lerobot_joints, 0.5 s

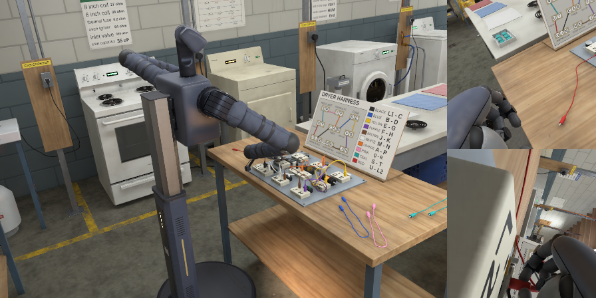R joints 53 20 -110 99 -28 -78 40, 514 -28 34, 78 -43 -45, 52 85 8, 0, tips 12 37 105, 18 57 109, 7 45 62, -10 43 55, -22 42 51. L joints 46 126 -68 122 144 -36 -31, 319 433 271, -6 -34 -94, -99 17 0, 14, tips 17 -27 106, 17 -67 108, 6 -44 74, -10 -40 66, -22 -39 60. Torso joints 817. Base. Camera -617 -1501 865, 44 82 -38, 86 -50 -8
{"right_j1.pos": 53.2, "right_j2.pos": 20.1, "right_j3.pos": -110.1, "right_j4.pos": 99.1, "right_j5.pos": -27.9, "right_j6.pos": -77.9, "right_j7.pos": 39.8, "right_grip.pos": 0, "right_thumb_x.pos": 12.5, "right_thumb_y.pos": 37.2, "right_thumb_z.pos": 105.4, "right_index_x.pos": 18.4, "right_index_y.pos": 56.6, "right_index_z.pos": 108.7, "right_middle_x.pos": 6.6, "right_middle_y.pos": 45.3, "right_middle_z.pos": 62.4, "right_ring_x.pos": -9.8, "right_ring_y.pos": 43.2, "right_ring_z.pos": 55.3, "right_little_x.pos": -21.8, "right_little_y.pos": 41.6, "right_little_z.pos": 50.8, "left_j1.pos": 45.9, "left_j2.pos": 125.6, "left_j3.pos": -67.6, "left_j4.pos": 122.5, "left_j5.pos": 143.6, "left_j6.pos": -35.9, "left_j7.pos": -31.3, "left_grip.pos": 14, "left_thumb_x.pos": 16.9, "left_thumb_y.pos": -26.7, "left_thumb_z.pos": 106.4, "left_index_x.pos": 17.1, "left_index_y.pos": -67.4, "left_index_z.pos": 108.1, "left_middle_x.pos": 6.4, "left_middle_y.pos": -43.7, "left_middle_z.pos": 74.1, "left_ring_x.pos": -9.6, "left_ring_y.pos": -39.9, "left_ring_z.pos": 65.6, "left_little_x.pos": -21.7, "left_little_y.pos": -39.2, "left_little_z.pos": 59.6, "t1.pos": 817.0, "forward.pos": 0.0, "left.pos": 0.0, "turn_left.pos": 0.0}

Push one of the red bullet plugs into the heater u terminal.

{"right_j1.pos": 52.9, "right_j2.pos": 20.0, "right_j3.pos": -110.3, "right_j4.pos": 98.3, "right_j5.pos": -27.5, "right_j6.pos": -77.4, "right_j7.pos": 39.7, "right_grip.pos": 0, "right_thumb_x.pos": 20.1, "right_thumb_y.pos": 59.3, "right_thumb_z.pos": 91.3, "right_index_x.pos": 23.4, "right_index_y.pos": 34.6, "right_index_z.pos": 92.7, "right_middle_x.pos": 6.6, "right_middle_y.pos": 45.3, "right_middle_z.pos": 63.5, "right_ring_x.pos": -9.8, "right_ring_y.pos": 43.2, "right_ring_z.pos": 56.3, "right_little_x.pos": -21.3, "right_little_y.pos": 41.6, "right_little_z.pos": 51.0, "left_j1.pos": 45.6, "left_j2.pos": 125.4, "left_j3.pos": -67.1, "left_j4.pos": 122.4, "left_j5.pos": 143.5, "left_j6.pos": -35.9, "left_j7.pos": -30.9, "left_grip.pos": 15, "left_thumb_x.pos": 16.5, "left_thumb_y.pos": -27.2, "left_thumb_z.pos": 106.6, "left_index_x.pos": 16.8, "left_index_y.pos": -67.4, "left_index_z.pos": 108.1, "left_middle_x.pos": 6.4, "left_middle_y.pos": -43.7, "left_middle_z.pos": 74.3, "left_ring_x.pos": -9.7, "left_ring_y.pos": -40.0, "left_ring_z.pos": 65.2, "left_little_x.pos": -20.7, "left_little_y.pos": -39.5, "left_little_z.pos": 59.9, "t1.pos": 816.3, "forward.pos": 0.0, "left.pos": 0.0, "turn_left.pos": 0.0}
